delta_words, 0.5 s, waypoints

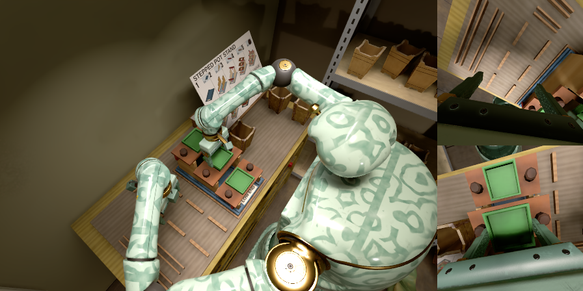R -25 760 483, 11 99 -7, -60 1 -80, 85. L -186 736 280, 0 100 0, 30 0 95, 110. Base. Camera 1739, -2 82 57, 100 3 0

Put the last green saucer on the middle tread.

R left 1 down 7 tipaway 0 close 10 L right 0 B500500500
